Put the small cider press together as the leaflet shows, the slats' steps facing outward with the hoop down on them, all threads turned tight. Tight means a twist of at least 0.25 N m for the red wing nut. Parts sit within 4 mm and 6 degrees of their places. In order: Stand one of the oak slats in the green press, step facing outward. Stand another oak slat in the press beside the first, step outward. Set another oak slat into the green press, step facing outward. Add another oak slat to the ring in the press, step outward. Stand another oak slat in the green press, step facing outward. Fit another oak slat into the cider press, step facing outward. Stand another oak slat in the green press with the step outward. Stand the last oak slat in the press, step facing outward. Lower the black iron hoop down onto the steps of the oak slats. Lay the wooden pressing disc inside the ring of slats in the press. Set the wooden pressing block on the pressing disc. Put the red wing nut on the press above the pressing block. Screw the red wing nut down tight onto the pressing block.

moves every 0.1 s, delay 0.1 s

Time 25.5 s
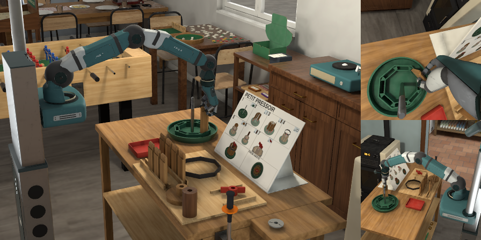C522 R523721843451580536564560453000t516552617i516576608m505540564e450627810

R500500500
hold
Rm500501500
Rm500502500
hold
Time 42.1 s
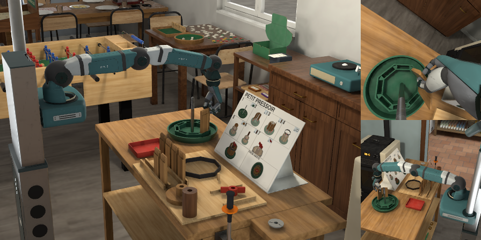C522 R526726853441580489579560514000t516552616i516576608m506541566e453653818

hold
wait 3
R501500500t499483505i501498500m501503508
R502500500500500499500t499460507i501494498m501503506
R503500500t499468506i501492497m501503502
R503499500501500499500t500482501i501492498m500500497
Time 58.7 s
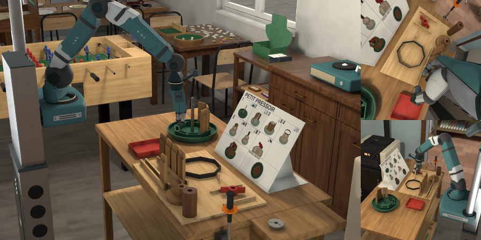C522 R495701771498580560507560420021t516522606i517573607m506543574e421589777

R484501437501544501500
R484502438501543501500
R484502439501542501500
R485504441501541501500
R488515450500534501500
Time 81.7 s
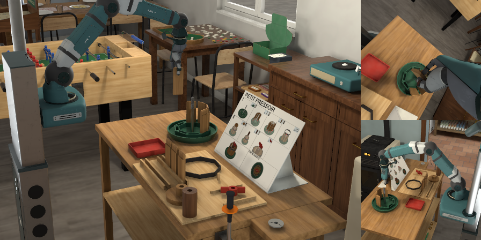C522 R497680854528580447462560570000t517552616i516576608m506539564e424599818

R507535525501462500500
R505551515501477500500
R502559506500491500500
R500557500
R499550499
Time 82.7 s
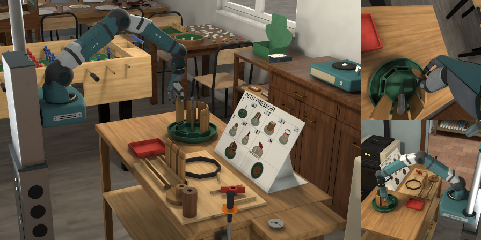C522 R500718863549580465435560547000t517552616i516576608m506539564e433614827

hold
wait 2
R501501499
R502503499500499500500
R502505500
R502505500500499500500
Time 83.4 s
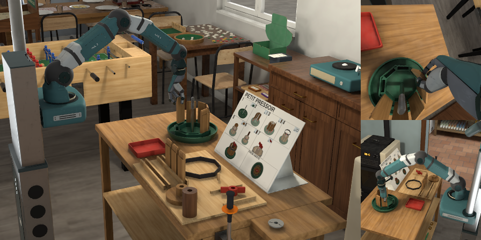C522 R501718863549580465435560546000t517552616i516576608m506539564e433614827

R501506500
R500506499
R500506500
R500506500
R500506500
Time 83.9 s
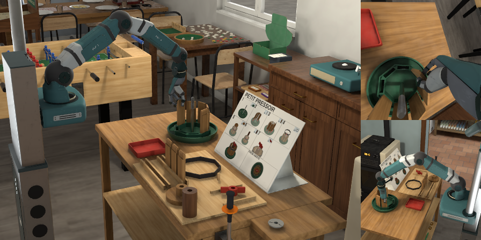C522 R502722863549580466435560546000t517552616i516576608m506539564e434616828

R499505500
R499505500
R500506500
R500506500
R500505500
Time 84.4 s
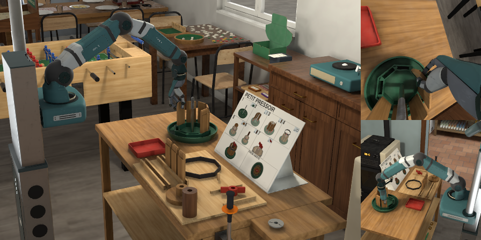C522 R501725863549580466435560546000t517552616i516576608m506539564e435617828

R500504500
hold
hold
R499501500t499483505i500498500m501505511
R498500501t499461507i501495499m501505508
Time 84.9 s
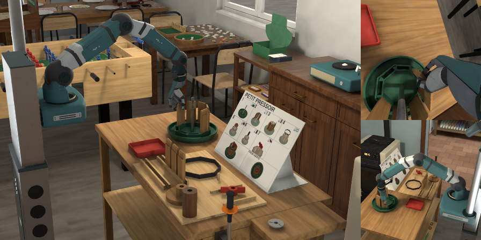C522 R501726863549580466435560546000t517551616i516576607m506539564e435618829

R498500502500499500500t499468507i501492498m501505504
R498499502t500482501i501492498m500500497
R498497501t500498496i501494498m500500497
R499493500t499490494i499504502m500500505
R500484500t500497486
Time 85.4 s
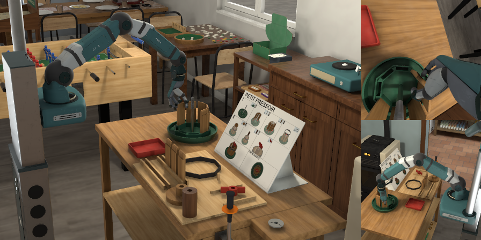C522 R500725864550580466434560545018t516521621i518566605m507543568e435617829

R500473499t500499487i499506502
R500459497500504500500t501505489
R499452492500510500500t499496503i500498499
R497458480500524501500t500501499i500501500
R495471469500539501500t500502498i500501500
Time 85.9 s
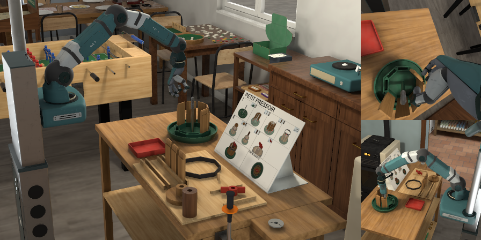C522 R500707861546580461440560552025t516518610i517571607m507543574e431609825

R494485464500547501500t501504496
R494494464500548501500
R494499465500548500500
R494500466500548500500
R494500466500548500500
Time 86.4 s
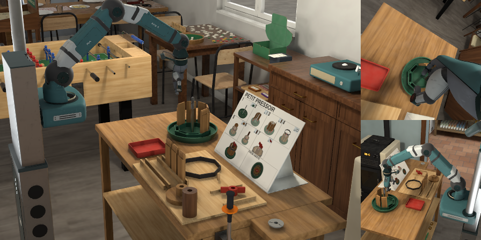C522 R495701842502580440499560580023t517521607i517573607m507543574e429601815

R495500467500548500500
R495500468500548500500
R495500468500548501500
R496500468500548500500
R496500468500548500500
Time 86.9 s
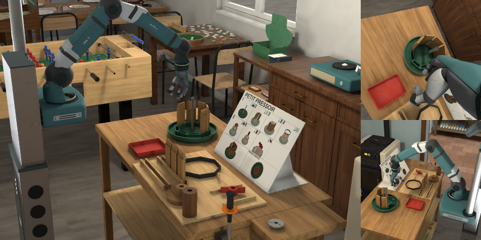C522 R490701825454580461560560552023t517521607i517573607m507543574e427596805

R496500468500547500500
R497500468500547500500
R498500468500548500500
R498500468500548500500
R498500467500548500500
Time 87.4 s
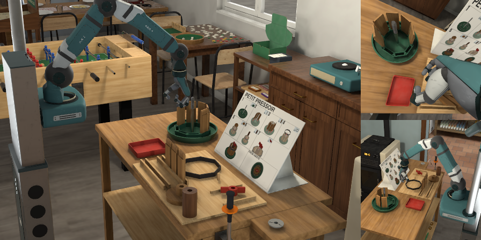C522 R488701810441580510579560487023t517521607i517573607m507543574e424592795

R498500467500547500500
R498500467500547500500
R498500467500548500500
R498500466500548500500
R499500465500548500500
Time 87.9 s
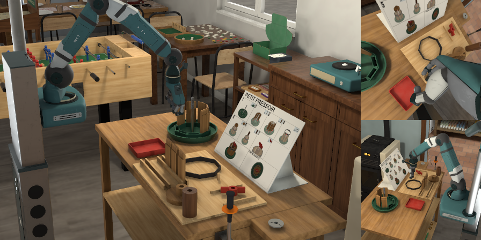C522 R488701794470580552541560431023t517521607i517573607m507543574e419588787

R499500464500548500500
R498500464500548500500
R498500464500547500500
R498501463500547500500
R498503463500548500500
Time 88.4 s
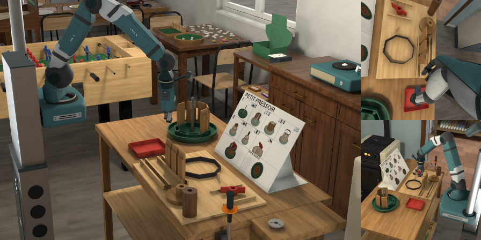C522 R489701776520580557474560425023t517521607i517573607m507543574e415586781

R497506463500547500500
R497515467500542501500
R497524473500535501500
R499527483500522500500
R499524493500509500500
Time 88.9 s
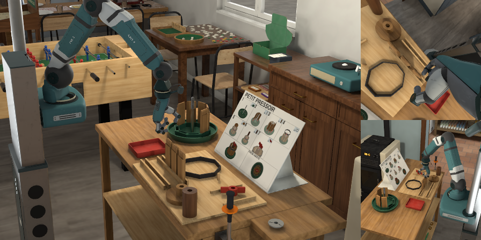C522 R489709758553580528429560462023t517521607i517573607m507543574e418588775

R500514499500502500500
hold
R500500500
hold
Rt499507500m499498497
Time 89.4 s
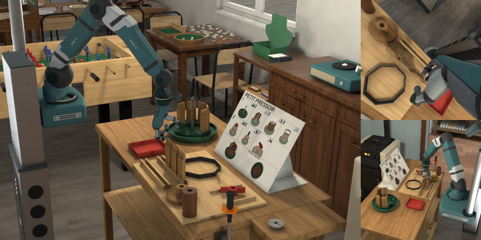C522 R489714757554580526428560465023t517521607i517573607m507543574e421590773

Rt500511499m499499495
Rt500511499
Rt501509499m499500495
Rt500505500m500499496
Rt500503501
